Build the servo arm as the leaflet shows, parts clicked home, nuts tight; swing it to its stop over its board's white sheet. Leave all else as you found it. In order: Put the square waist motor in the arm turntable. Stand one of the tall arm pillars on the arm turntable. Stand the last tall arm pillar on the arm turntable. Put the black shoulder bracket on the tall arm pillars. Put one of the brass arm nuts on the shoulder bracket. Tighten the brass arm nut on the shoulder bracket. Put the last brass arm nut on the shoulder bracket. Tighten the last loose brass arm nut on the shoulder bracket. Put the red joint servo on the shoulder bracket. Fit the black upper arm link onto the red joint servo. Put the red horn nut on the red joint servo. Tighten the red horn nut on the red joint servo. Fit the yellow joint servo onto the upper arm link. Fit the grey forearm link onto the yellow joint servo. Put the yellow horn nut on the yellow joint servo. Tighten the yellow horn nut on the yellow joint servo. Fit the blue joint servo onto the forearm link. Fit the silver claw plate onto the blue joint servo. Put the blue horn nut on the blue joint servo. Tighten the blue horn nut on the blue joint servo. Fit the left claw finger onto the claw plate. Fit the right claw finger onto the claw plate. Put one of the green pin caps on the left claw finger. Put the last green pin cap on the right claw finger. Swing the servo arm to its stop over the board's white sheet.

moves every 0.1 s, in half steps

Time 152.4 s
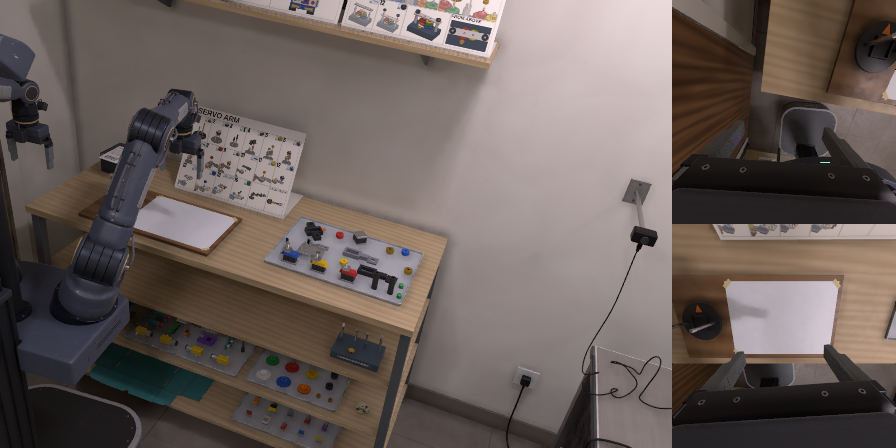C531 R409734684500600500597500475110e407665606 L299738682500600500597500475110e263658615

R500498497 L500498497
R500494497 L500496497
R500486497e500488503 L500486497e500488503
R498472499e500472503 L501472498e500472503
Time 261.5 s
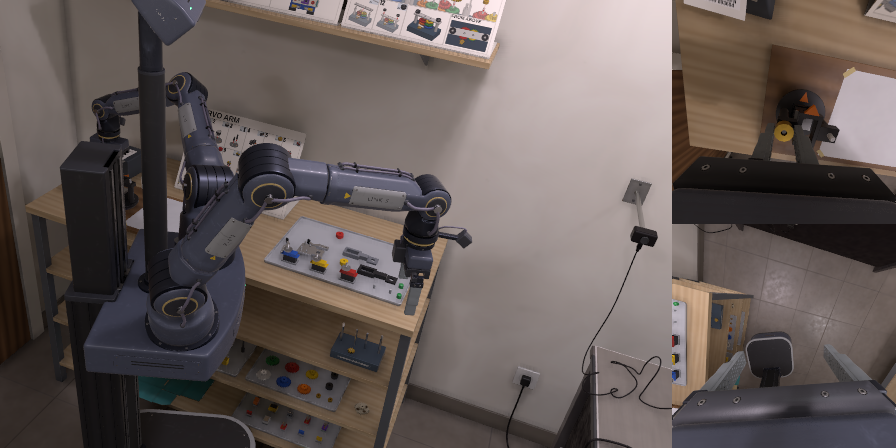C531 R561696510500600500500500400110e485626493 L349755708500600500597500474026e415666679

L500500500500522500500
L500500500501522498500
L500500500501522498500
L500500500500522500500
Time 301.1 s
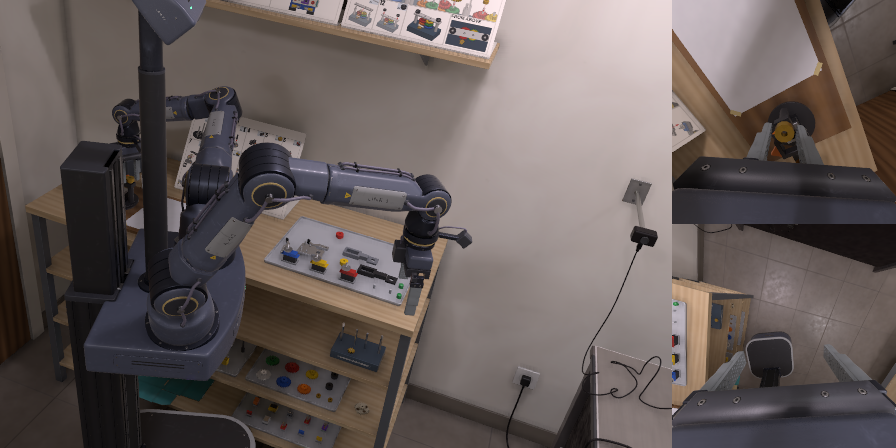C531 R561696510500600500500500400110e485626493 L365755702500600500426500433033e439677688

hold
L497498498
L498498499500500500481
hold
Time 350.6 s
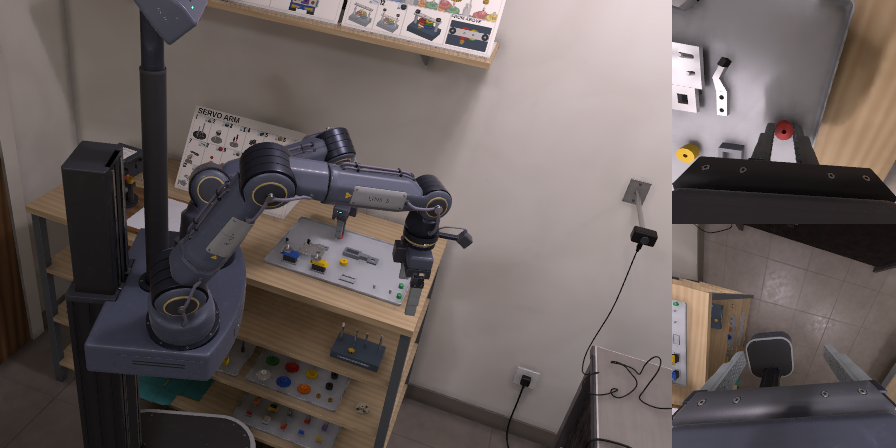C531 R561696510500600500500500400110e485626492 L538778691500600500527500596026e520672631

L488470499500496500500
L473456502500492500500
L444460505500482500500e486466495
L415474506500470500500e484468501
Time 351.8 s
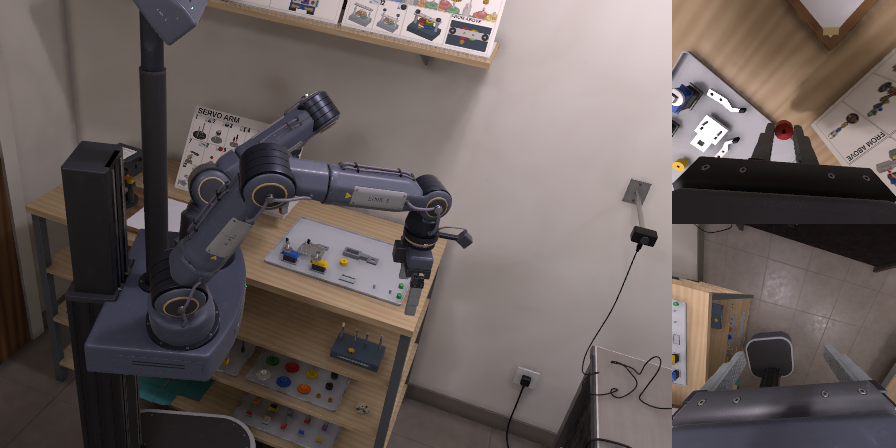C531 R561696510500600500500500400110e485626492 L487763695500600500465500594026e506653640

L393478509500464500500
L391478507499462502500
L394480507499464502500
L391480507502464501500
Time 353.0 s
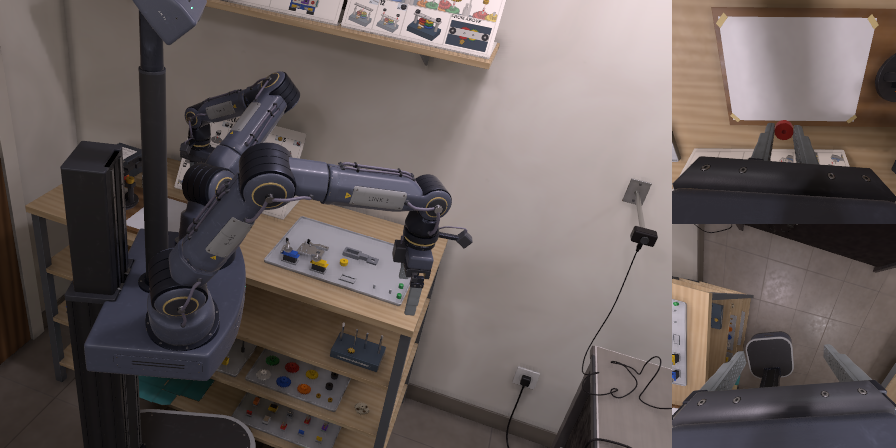C531 R561696510500600500500500400110e485626492 L417750702501600500407501537026e478654670

L390478506502462501500e439530547
L391478507500462500500
L391480507500464500500
L391480507502464501500
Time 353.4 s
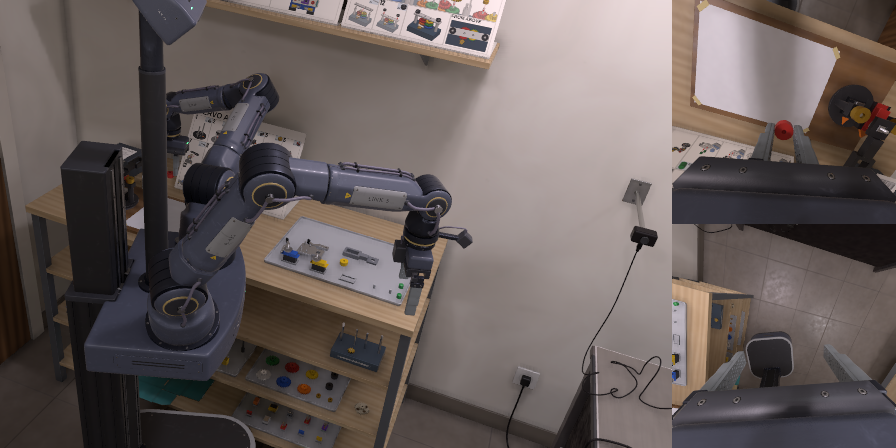C531 R561696510500600500500500400110e485626493 L394745704500600499400500509026e463661680

L392478506502462501500
L394478507500462500500
L394480507500464500500e410538522
L397482507502466501500e412538516
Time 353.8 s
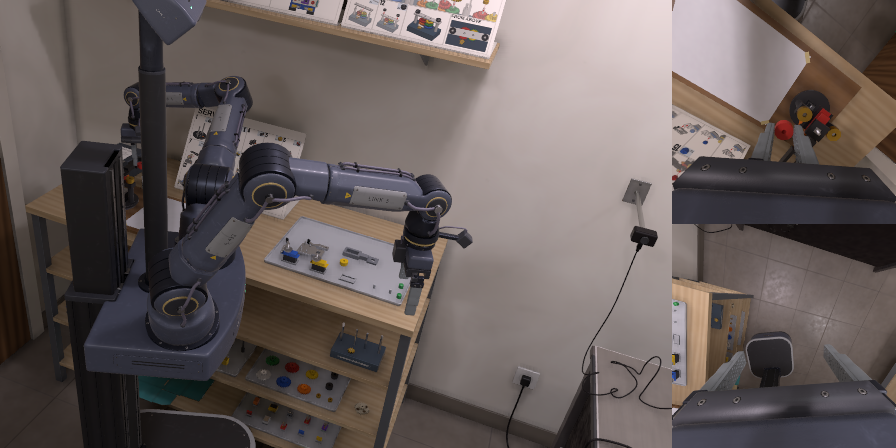C531 R561696510500600500500500400110e485626493 L371741706500600499402500481026e444668685

L416496504502472501500e426534508
L443510502502480501500
L470514500
L490512500
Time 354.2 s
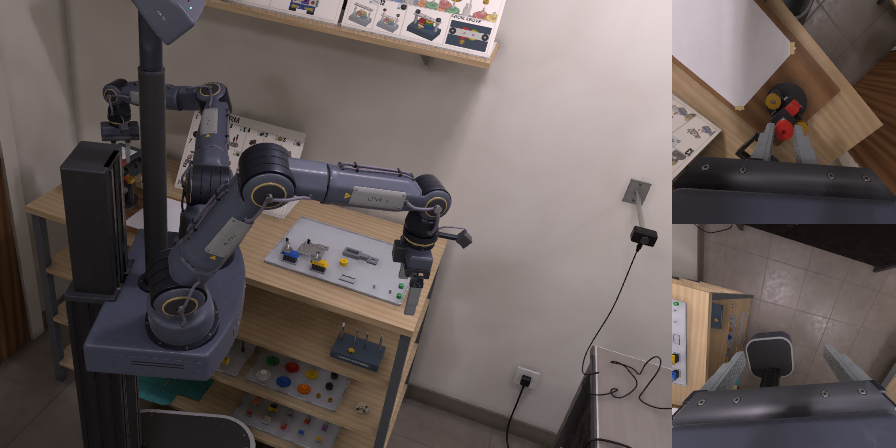C531 R561696510500600500500500400110e485626493 L358742707500600499406500466026e432674687

L500508500
hold
hold
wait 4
L498498496
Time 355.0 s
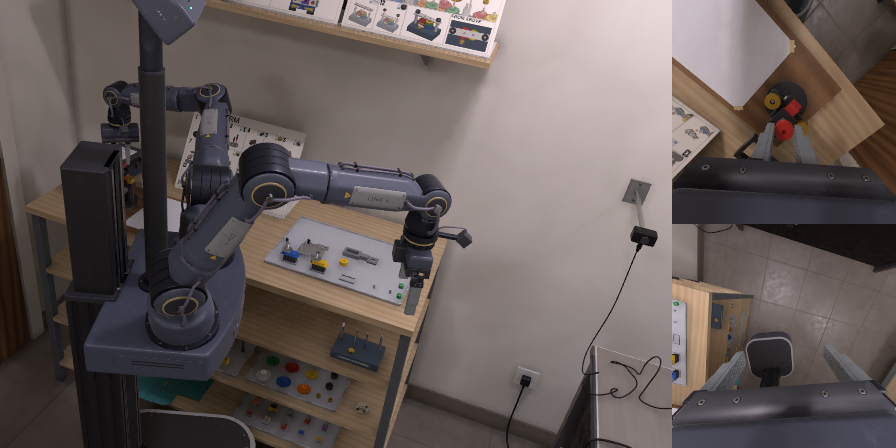C531 R561696510500600500500500400110e485626493 L358743707500600500406500466026e432674687

hold
L500498497
hold
L500500497
L500502497
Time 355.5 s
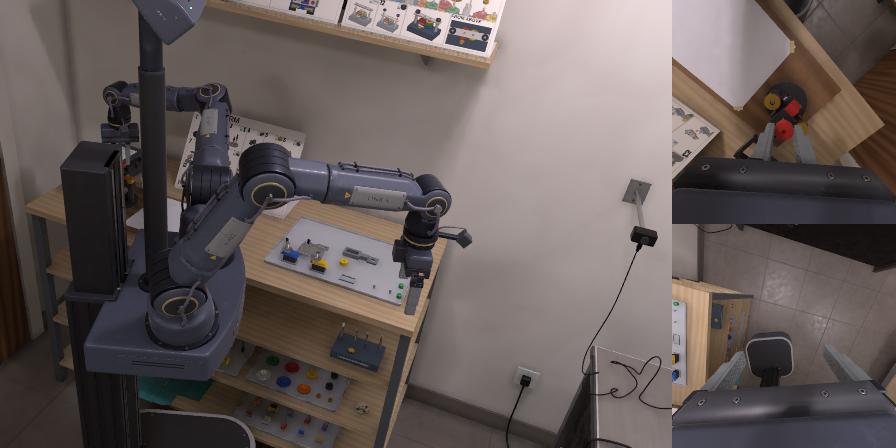C531 R561696510500600500500500400110e485626493 L358743707500600500406500466026e432674687

L501506498
L501508498
L501506498
L498506499
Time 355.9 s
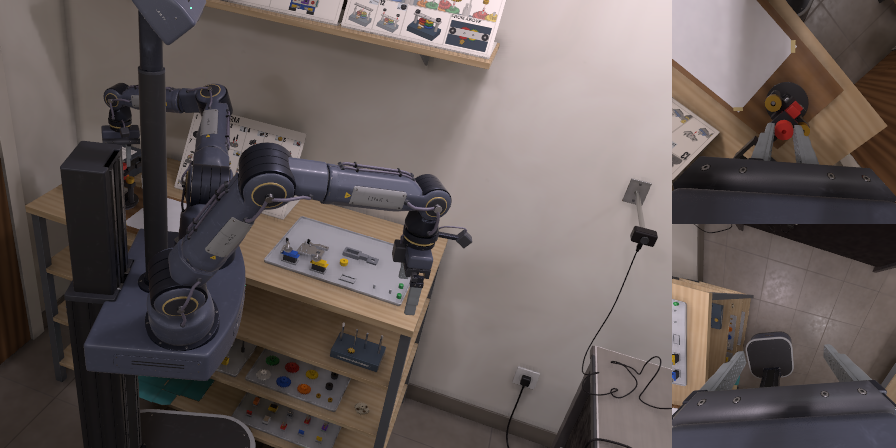C531 R561696510500600500500500400110e485626493 L358745707500600500406500466026e433675687

L498506499
L498504496
L500504497
L498504499
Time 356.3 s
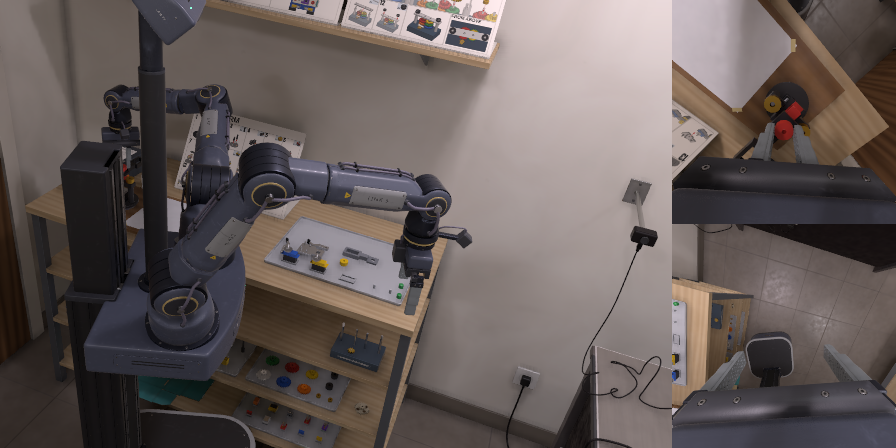C531 R561696510500600500500500400110e485626493 L358747707500600500406500466026e433675687

L500504497
L500502497
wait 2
L500500497498542499500
L500500497498586499500e497492498
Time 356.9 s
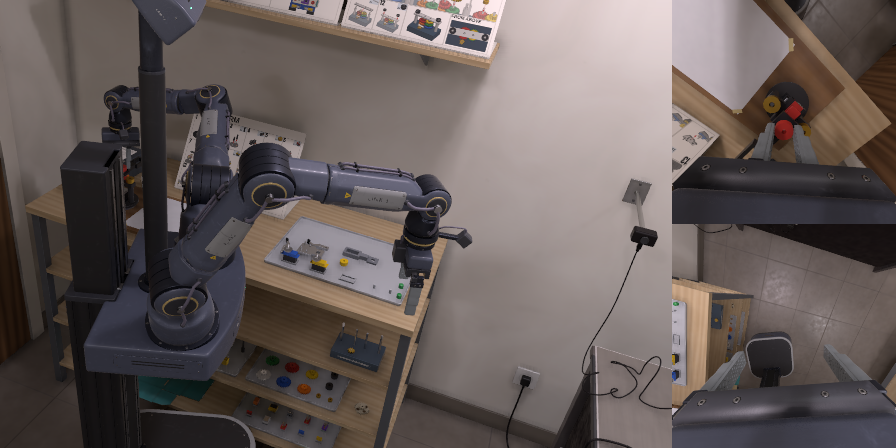C531 R561696510500600500500500400110e485626493 L358747707500600500402500478026e432675687

L500498497501602498500
L500498497501602498500
L500498497500604500500e496486495
L500498497500602500500
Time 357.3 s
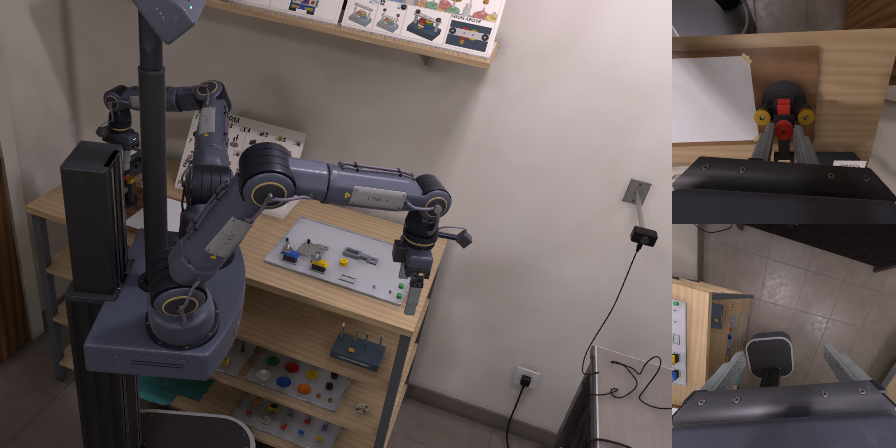C531 R561696510500600500500500400110e485626493 L358747707500600500415500553026e432672686

L500498497498602499500
L500498497498604499500e495486494
L500498497500602500500
L500498497500604500500
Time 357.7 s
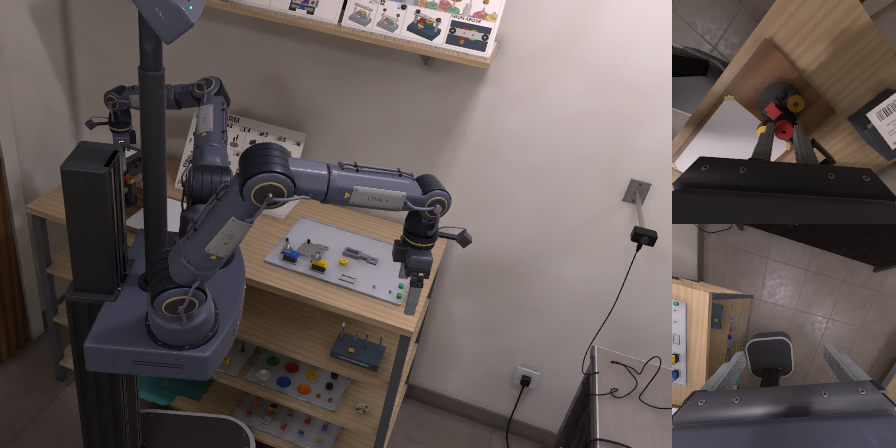C531 R561696510500600500500500400110e485626493 L358747707499600500467500594026e430668685

L500498497498602499500
L500498497498602499500e492490494
L500498497500604500500
L500498497500602500500
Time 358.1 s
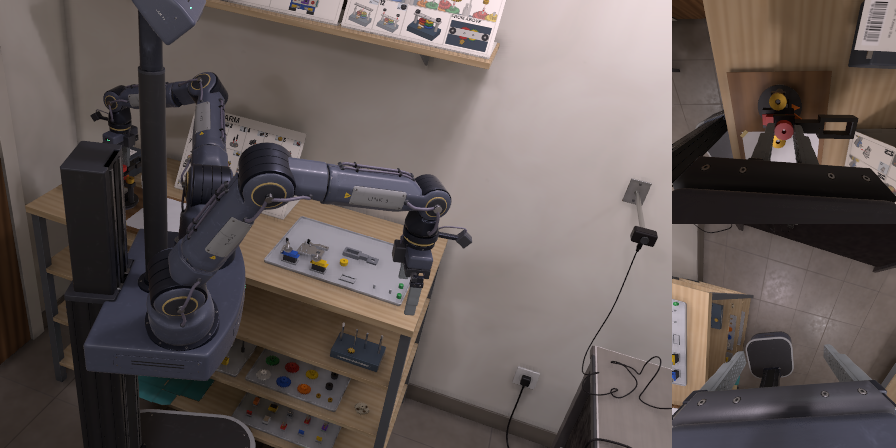C531 R561696510500600500500500400110e485626493 L358747707500600500551500586026e429665683

L500498497500604500500
L500498497500602500500
L500500497500604500500e492490494
L500500497500604500500
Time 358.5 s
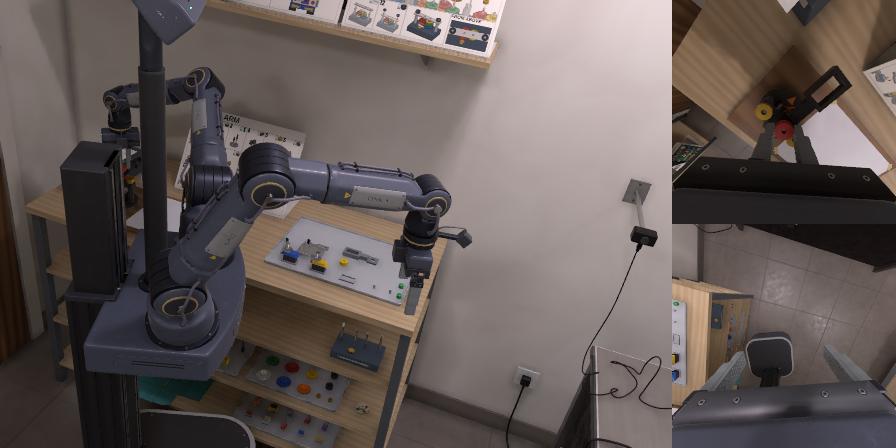C531 R561695510500600500500500400110e485626493 L358747707500600501597500525026e426661681

L500500497499604502500
L500500497499604502500
L498500496500604500500
L498500496500604500500
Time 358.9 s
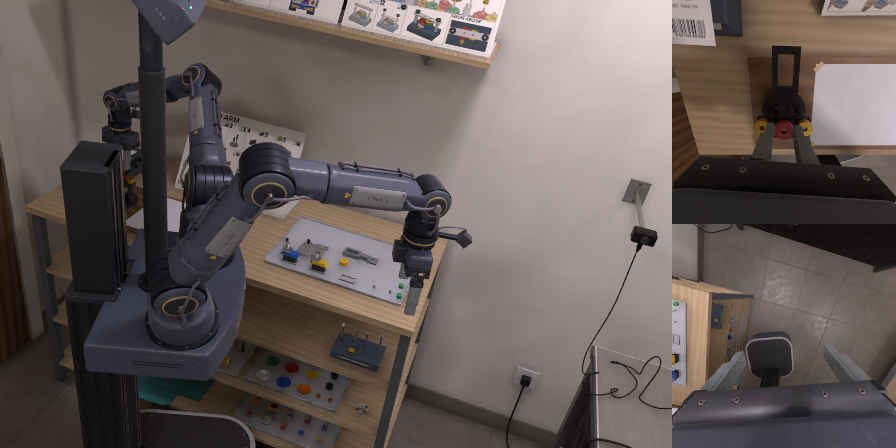C531 R561696510500600500500500400110e485626493 L358747707500600500591500459026e424658678

L500500497500604500500e492490491
L500500497500602500500
L500500497500604500500
L500500497500598500515
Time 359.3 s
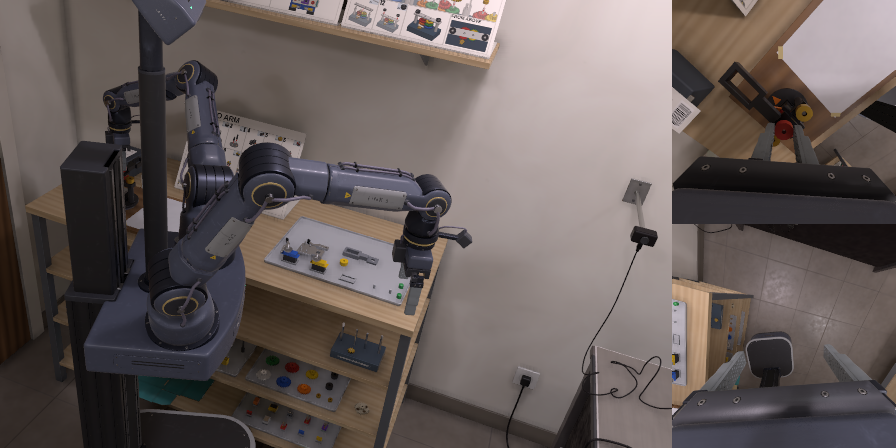C531 R561696510500600500500500400110e485626493 L358747707500600500536500407026e422655676

L498500496500562500508
hold
hold
hold
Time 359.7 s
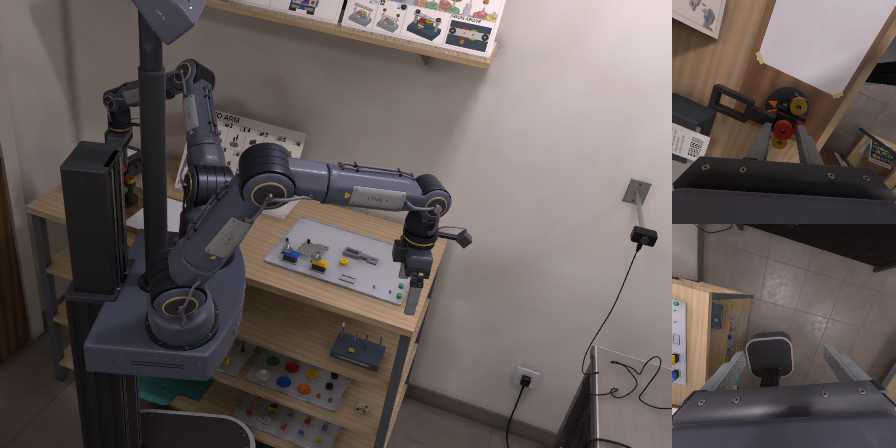C531 R561696510500600500500500400110e485626493 L358747707500600500500500400034e420654675

hold
L500498500500494500500
L500496500500458500500
L500496497500418500500
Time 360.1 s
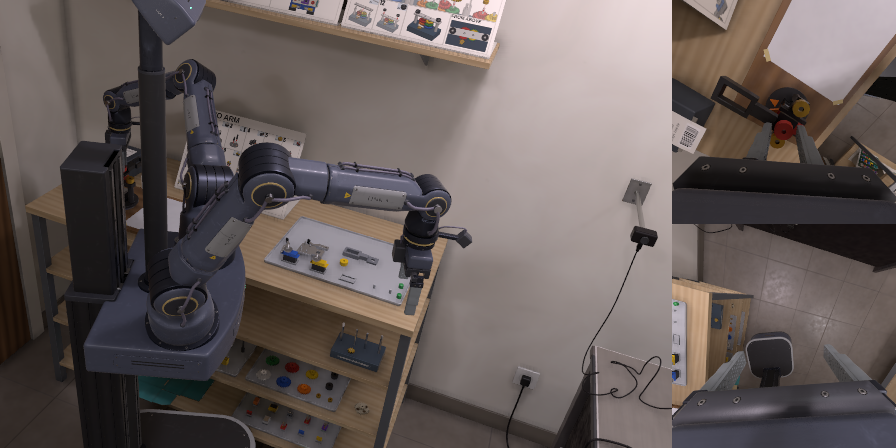C531 R561696510500600500500500400110e485626493 L358747707500600500522500402034e421655675

L500498497500398500500
L500500497500398500500e516516515
L498500499500394500500
L498500499500396500500
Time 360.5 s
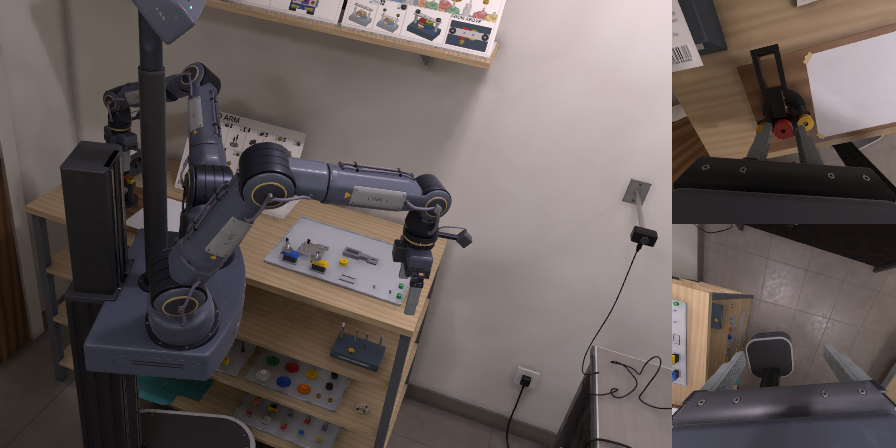C531 R561696510500600500500500400110e485626493 L358747707500600500578500438034e424658678

L498498499502396501500
L500498497502396501500
L500498497500396500500e515520514
L498498499501396498500
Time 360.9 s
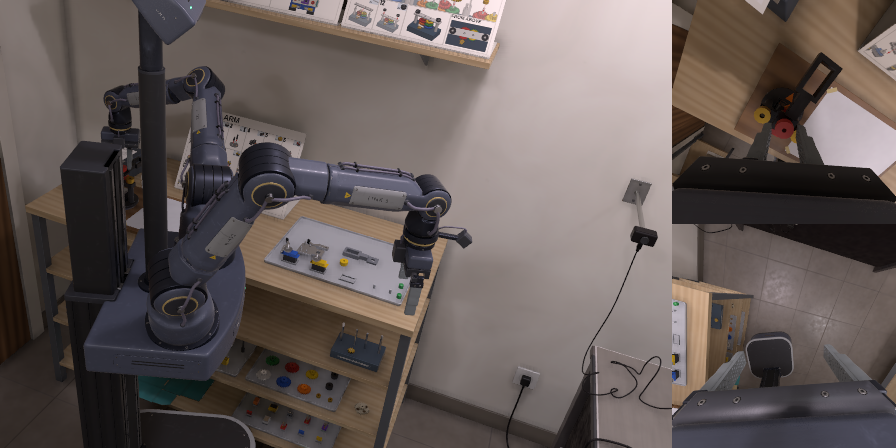C531 R561696510500600500500500400110e485626493 L358747707499600500599501512034e427661680

L498500499501398498500
L500500497500396500500
L500498497500396500500
L500498497500396500500
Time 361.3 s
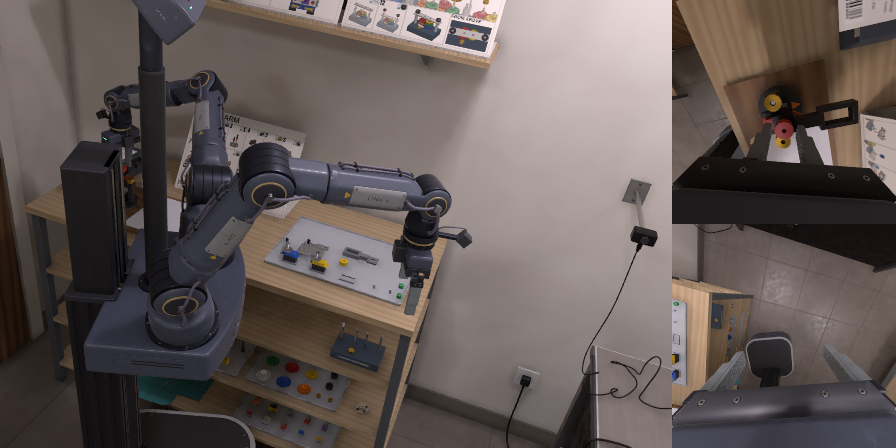C531 R561696510500600500500500400110e485626493 L358747707499600500554501584034e428664682

L498498499500394500500e509522512
L498500499500398500500
L500500497501396498500
L498498496503396500500
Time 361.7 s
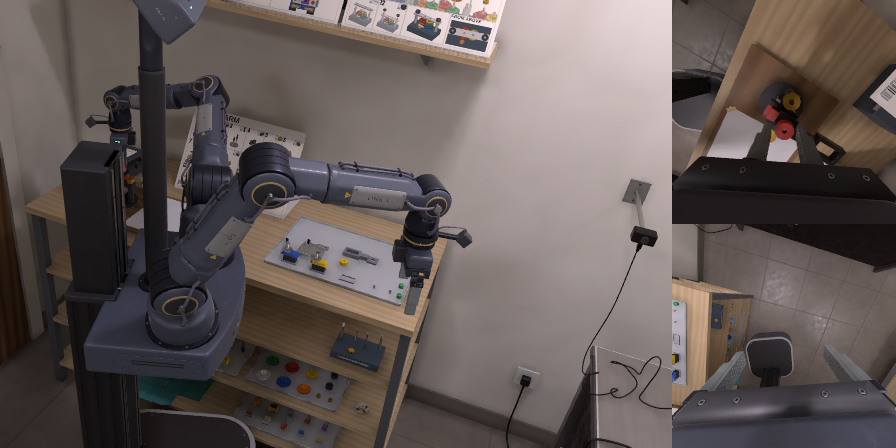C531 R561696510500600500500500400110e485626493 L358747707500600500478500598034e430668684

L500498497500396500500e508520509
L500498500500398500500
L500500500500398500500
L498498496500396500500
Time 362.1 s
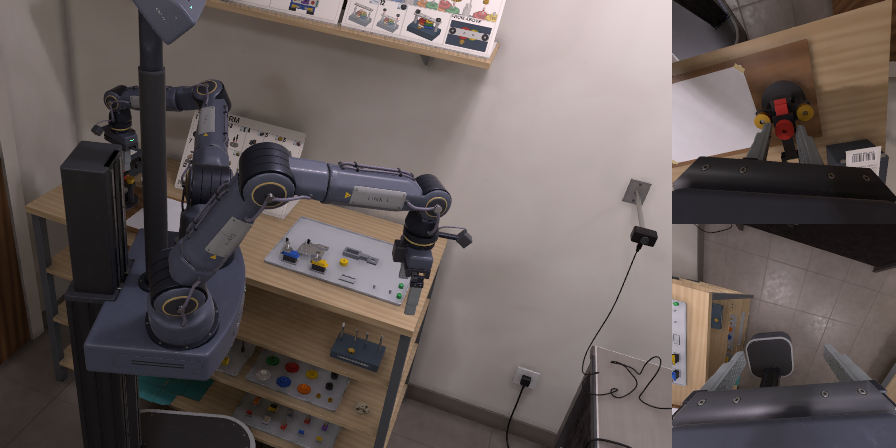C531 R561696510500600500500500400110e485626493 L358747707500600499416500554034e431671686

L497500498500396500500e505520506
L498498499500396500500
L501500498500396500500
L500500497500398500500e504516505
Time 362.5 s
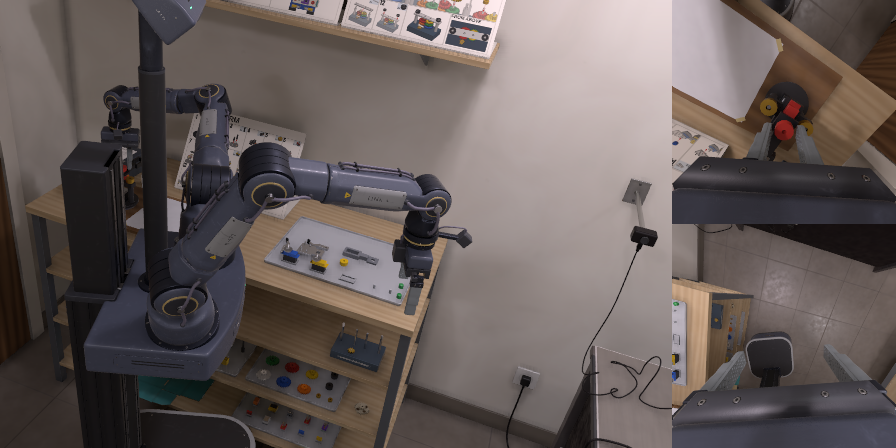C531 R561696510500600500500500400110e485626493 L358747707500600499402500478034e432675687

L500498497500396500500
L498498499502404501500
L497498498502440501500
L498498496500480500500
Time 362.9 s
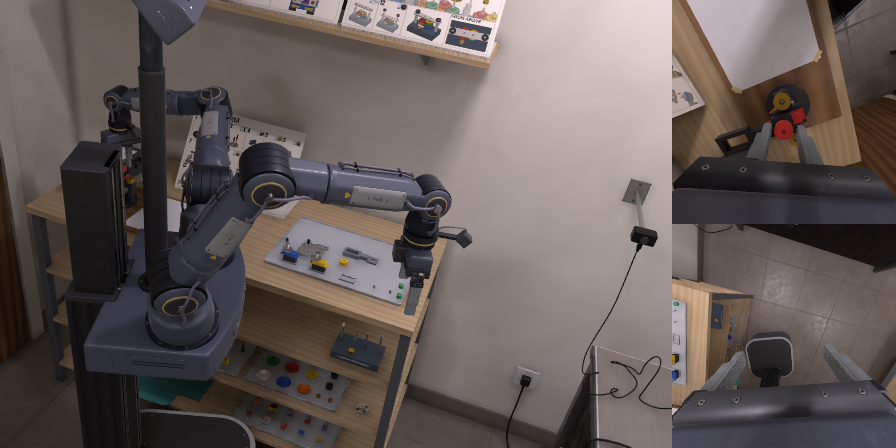C531 R561696510500600500500500400110e485626493 L358747707500600500428500430034e433677688

hold
L498500499500500500480
hold
hold
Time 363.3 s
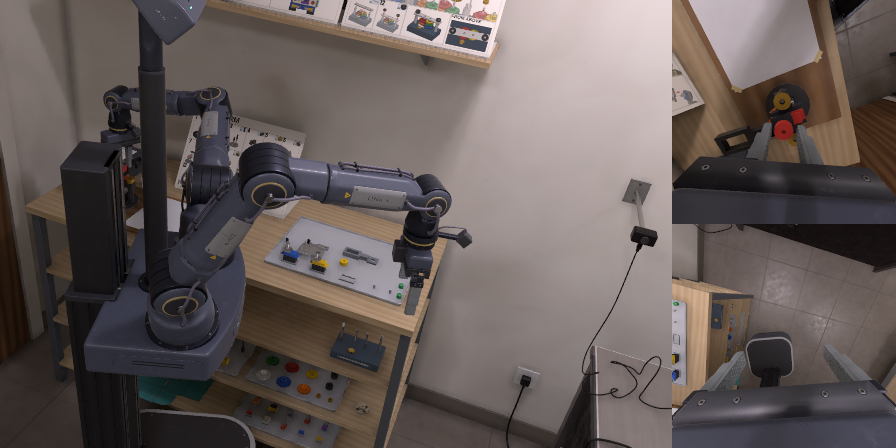C531 R561696510500600500500500400110e485626493 L358747707500600500429500429034e433677688

L500498497
hold
hold
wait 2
L500498497500544500500e499504502
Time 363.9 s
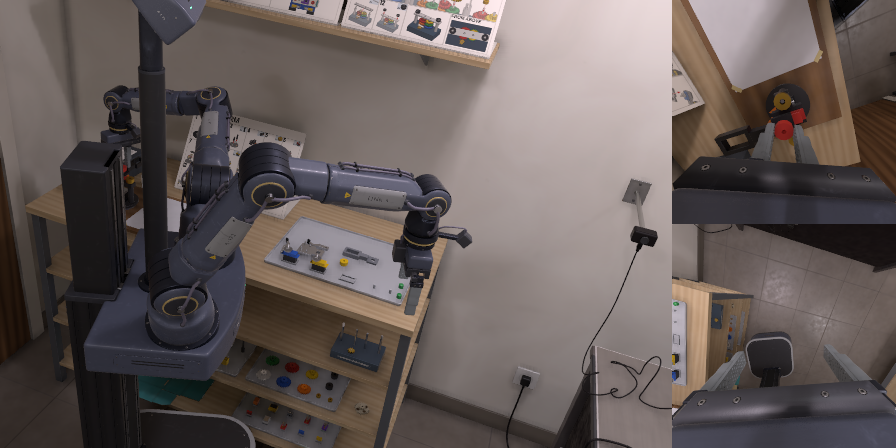C531 R561696510500600500500500400110e485626493 L358747707500600500429500429026e433677688

L500498497500588500500
L500498497500604500500
L500498497500604500500
L500498497498604499500e495488496
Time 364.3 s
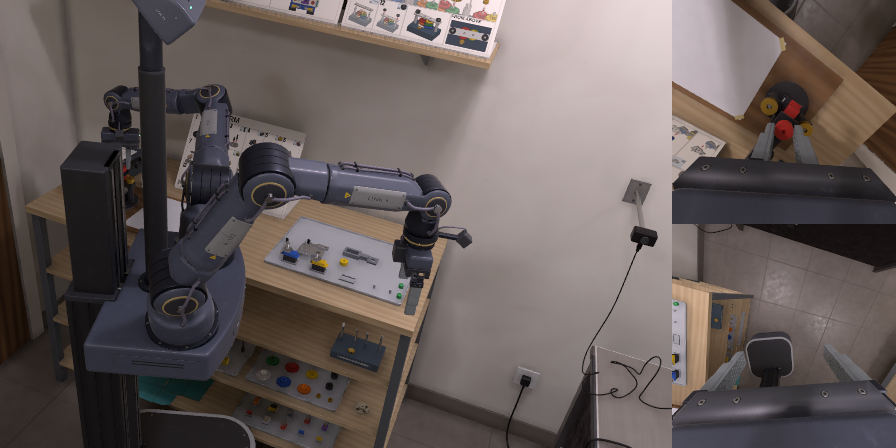C531 R561696510500600500500500400110e485626493 L358747707500600500401500483026e432675687

L500498497498604499500
L500498497500604500500
L500498497501606498500e495486494
L500498497498604499500
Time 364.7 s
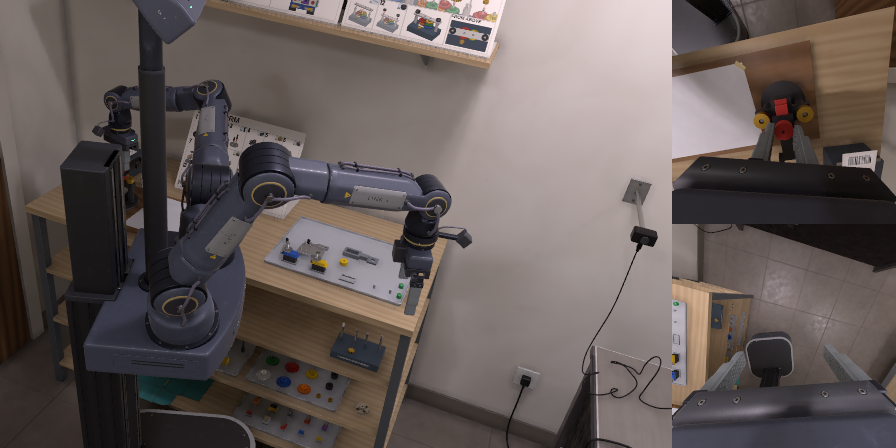C531 R561696510500600500500500400110e485626492 L358747707499600500418500558026e431672686

L500498497500604500500
L500498497500602500500
L500498497498604499500e494490495
L500498497498606499500
